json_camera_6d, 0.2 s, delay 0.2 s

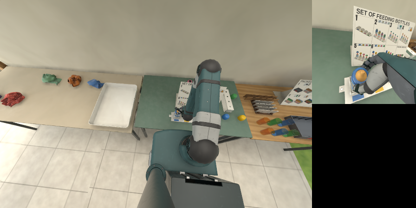R 215 72 982, -38 29 88, 68 -55 48, 52, tips 15 13 125, 24 80 126, 7 80 126. Base. Camera 1037, 0 -47 -88
{"arm": {"position": [0.215, 0.072, 0.982], "rotation": [-0.623, -0.782, -0.011, 0.682, -0.549, 0.484], "gripper": 0.052, "thumb": [0.015, 0.013, 0.125], "index": [0.024, 0.080, 0.126], "middle": [0.007, 0.080, 0.126]}, "base": [0.000, 0.000, 0.000]}

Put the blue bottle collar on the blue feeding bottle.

{"arm": {"position": [0.215, 0.072, 0.982], "rotation": [-0.681, -0.732, 0.013, 0.639, -0.585, 0.500], "gripper": 0.059, "thumb": [0.015, 0.009, 0.125], "index": [0.024, 0.084, 0.126], "middle": [0.007, 0.083, 0.126]}, "base": [0.000, 0.000, 0.000]}
